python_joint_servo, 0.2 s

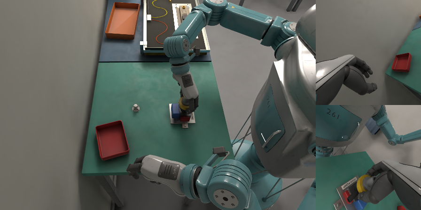R joints 107 31 -88 95 122 -70 -54, 463 -41 83, 0 0 -100, -41 91 0, 46, tips 15 15 124, 23 76 125, 5 76 125. L joints 78 54 -31 114 58 -83 26, 593 277 218, 34 -3 -94, -91 26 -34, 26, tips 15 -26 124, 24 -67 125, 7 -67 125. Torso joints 196. Base. Camera 572 425 767, 0 -55 -84, -100 -4 3
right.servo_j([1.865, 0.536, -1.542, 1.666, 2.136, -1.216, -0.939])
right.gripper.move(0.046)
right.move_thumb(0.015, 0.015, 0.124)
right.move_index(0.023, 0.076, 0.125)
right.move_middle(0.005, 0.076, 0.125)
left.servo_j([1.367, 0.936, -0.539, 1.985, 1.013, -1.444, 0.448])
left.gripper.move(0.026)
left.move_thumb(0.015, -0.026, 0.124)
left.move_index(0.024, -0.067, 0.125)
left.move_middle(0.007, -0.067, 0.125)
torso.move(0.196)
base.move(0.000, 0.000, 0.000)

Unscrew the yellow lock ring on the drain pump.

right.servo_j([1.832, 0.372, -1.505, 1.424, 2.222, -1.539, -1.394])
right.gripper.move(0.031)
right.move_thumb(0.016, 0.056, 0.111)
right.move_index(0.021, 0.052, 0.119)
right.move_middle(0.005, 0.054, 0.118)
left.servo_j([1.362, 0.936, -0.540, 1.985, 1.011, -1.440, 0.448])
left.gripper.move(0.027)
left.move_thumb(0.015, -0.026, 0.125)
left.move_index(0.024, -0.068, 0.125)
left.move_middle(0.007, -0.068, 0.125)
torso.move(0.198)
